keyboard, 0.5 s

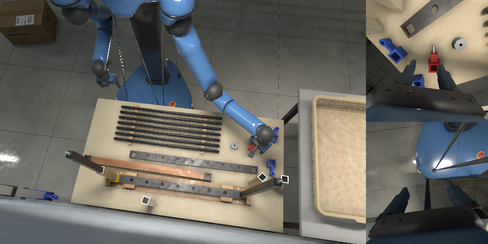R -463 1423 746, 1 100 7, 100 -1 -6, 94. L 359 1307 326, 10 100 -1, -65 7 76, 55. Base. Camera 2010, -1 94 33, 100 2 0

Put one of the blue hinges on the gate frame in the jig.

L> d98 f21 w59 k1 q22 j5
